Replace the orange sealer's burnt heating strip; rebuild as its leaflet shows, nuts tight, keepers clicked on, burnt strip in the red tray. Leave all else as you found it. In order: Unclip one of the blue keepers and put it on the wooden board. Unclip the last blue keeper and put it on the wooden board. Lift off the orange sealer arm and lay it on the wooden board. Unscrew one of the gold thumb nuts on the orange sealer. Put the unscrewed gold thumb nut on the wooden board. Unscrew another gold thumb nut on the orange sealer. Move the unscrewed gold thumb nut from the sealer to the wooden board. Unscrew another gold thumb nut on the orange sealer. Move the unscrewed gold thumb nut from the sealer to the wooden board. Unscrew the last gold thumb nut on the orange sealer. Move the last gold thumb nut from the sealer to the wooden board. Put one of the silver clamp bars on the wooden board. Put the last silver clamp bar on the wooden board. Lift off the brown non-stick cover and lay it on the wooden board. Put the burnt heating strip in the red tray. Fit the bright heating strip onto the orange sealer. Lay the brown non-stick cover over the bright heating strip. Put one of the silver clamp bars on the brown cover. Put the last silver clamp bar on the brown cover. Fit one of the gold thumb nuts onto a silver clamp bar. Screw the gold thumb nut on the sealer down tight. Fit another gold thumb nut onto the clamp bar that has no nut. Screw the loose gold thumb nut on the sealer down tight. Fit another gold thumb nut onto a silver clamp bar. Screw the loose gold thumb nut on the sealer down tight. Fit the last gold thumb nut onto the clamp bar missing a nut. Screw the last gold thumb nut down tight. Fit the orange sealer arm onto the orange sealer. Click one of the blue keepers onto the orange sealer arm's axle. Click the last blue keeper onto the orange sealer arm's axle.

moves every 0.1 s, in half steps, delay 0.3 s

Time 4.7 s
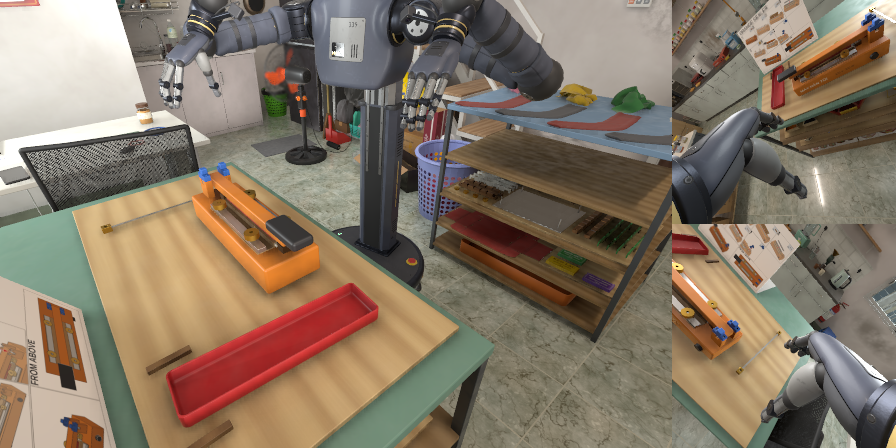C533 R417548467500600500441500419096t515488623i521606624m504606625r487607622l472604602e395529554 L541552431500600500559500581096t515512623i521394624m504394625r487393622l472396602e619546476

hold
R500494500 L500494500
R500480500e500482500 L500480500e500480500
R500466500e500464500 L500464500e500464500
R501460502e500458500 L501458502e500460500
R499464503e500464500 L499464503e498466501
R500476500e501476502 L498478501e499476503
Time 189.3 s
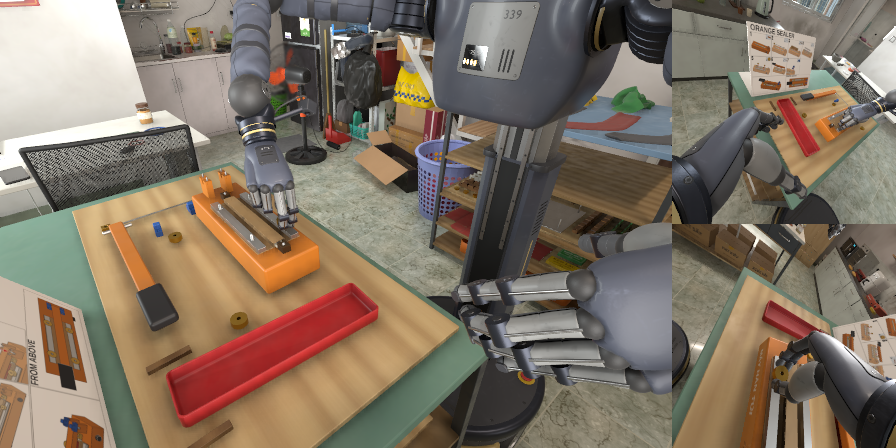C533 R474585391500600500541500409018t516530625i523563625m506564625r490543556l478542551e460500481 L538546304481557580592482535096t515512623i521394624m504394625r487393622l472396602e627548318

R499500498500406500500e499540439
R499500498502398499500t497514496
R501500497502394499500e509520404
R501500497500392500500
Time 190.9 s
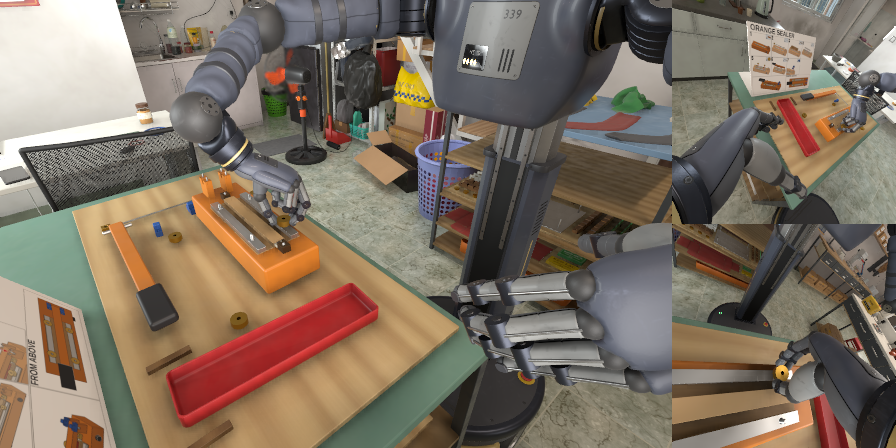C533 R474585391500600499599500516018t515530625i524563625m506564626r490543556l478542551e462513456 L538546304481557580592482535096t515512623i521394624m504394625r487393622l472396602e627548318

R501500502500604500500t500498500i499503500m500503500
R499500503499606498500t501497500i499504500m500504500e492482591
R499498503499598498500t501497500i500503500
R501498502500588500500e501462556 Le502498499
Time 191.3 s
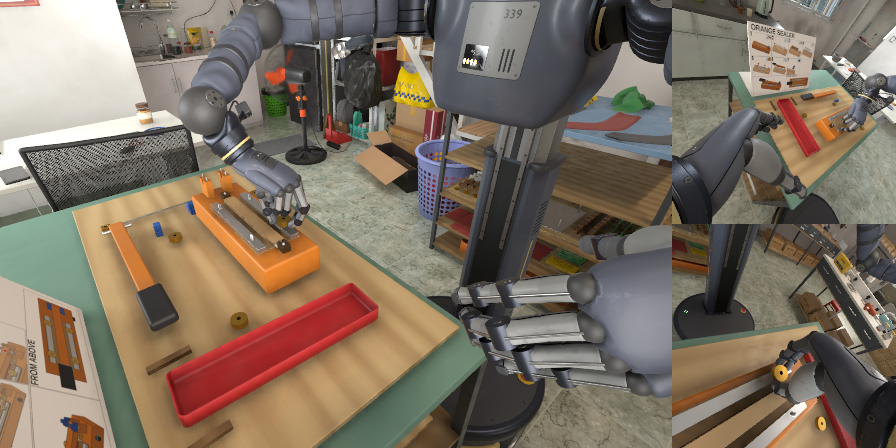C533 R474585390499600500592501461023t514527625i523565625m506566626r490543556l478542551e460511470 L538546304481557580592482535096t515512623i521394624m504394625r487393622l472396602e627548319

R502500499500574500500r500500503l500500503
R502500499498554501500r500498506l501498505
R500500500498540501500r500496505l501498506e504458498
R500500500500534500500m500499500r500498505
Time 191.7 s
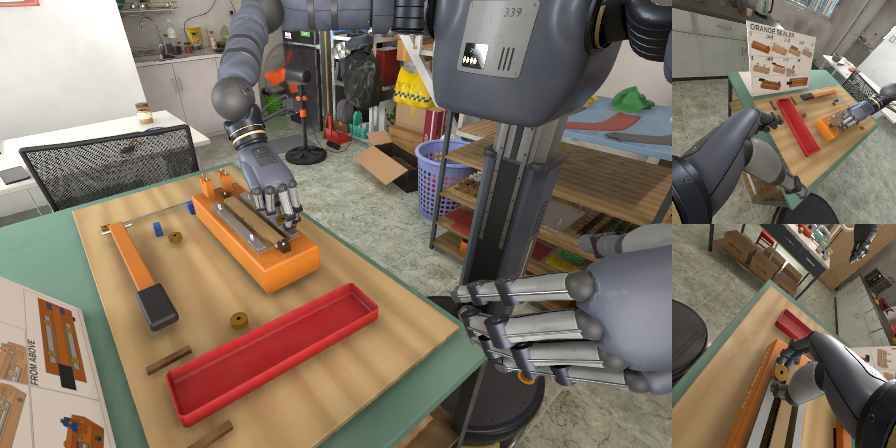C533 R474585391500600501548501412029t515524625i523568625m506569626r490543557l478542552e460504482 L538546304481557580592482535096t515512623i521394624m504394625r487393622l472396602e627548318

R500498500500534500500t500501500r500499504
R500498500500534500500r500501503l500500502e506458485
R501500502502536499500r500500502e502490499
R504502503502540499500e496530518
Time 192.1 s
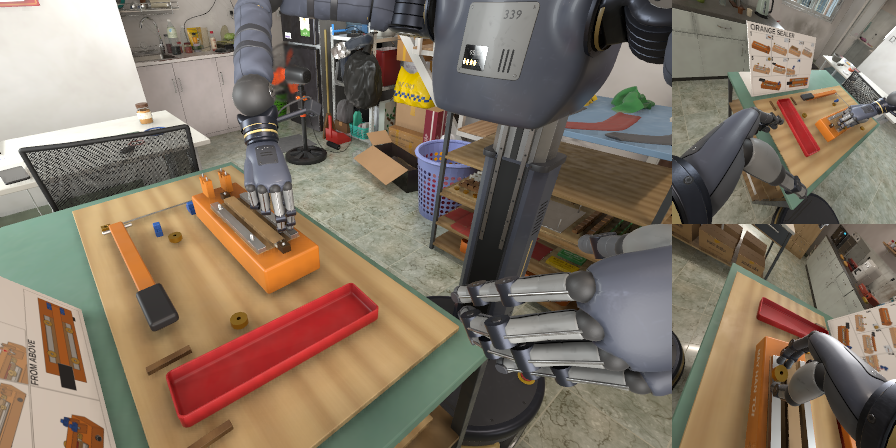C533 R474585391500600500521500402029t515525625i523568625m506569626r490540564l479540558e461493480 L538546304481557580592482535096t515512623i521394624m504394625r487393622l472396602e627548318

R500500500500544500500l500499501e493560538
R496500500498546501500e495570537
R497500499498546501500
R500500500500560500500l501500500
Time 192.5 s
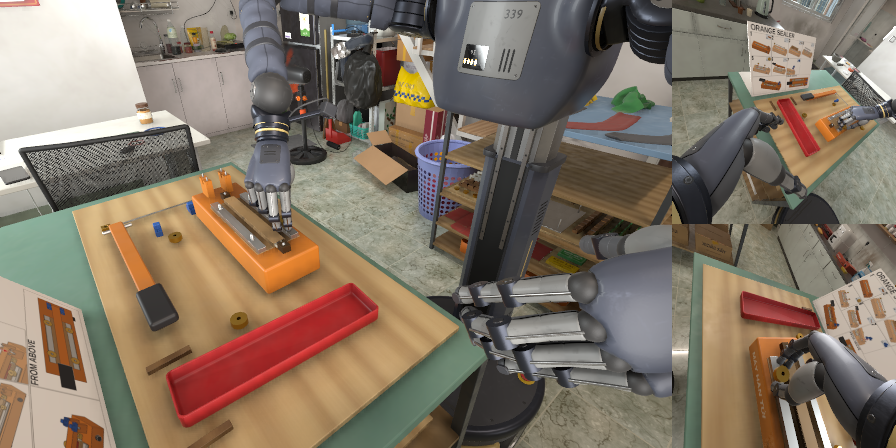C533 R475585391501600501492501400028t515525625i523568625m506568626r490540566l478540559e460498483 L538546304481557580592482535096t515512623i521394624m504394625r487393622l472396602e627548318

R502500499500582500500
R501498497501598502500
R499500498501604502500e499530419
R500502500500606500500
